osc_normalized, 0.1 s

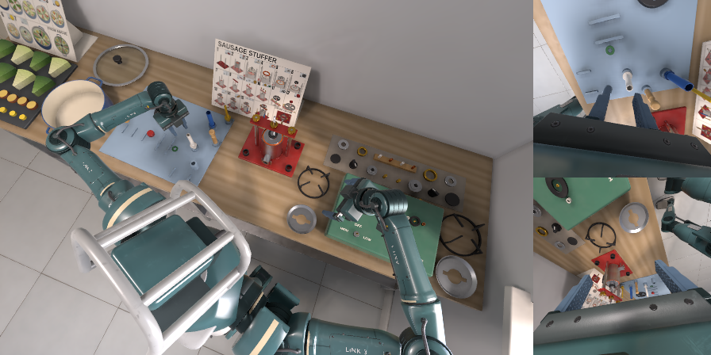R 441 -185 326, 10 41 -91, -100 2 -10, 110. L 357 446 192, 0 0 -100, 98 -19 0, 39. Base. Camera 125 -139 1081, 29 20 -93, 61 -80 2

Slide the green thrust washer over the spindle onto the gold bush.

[0.000, 0.000, 0.000, 0.000, 0.000, 0.000, -1.00, -0.051, 0.086, -0.100, -0.004, 0.000, 0.069, 0.29, 0.000, 0.000, 0.000]
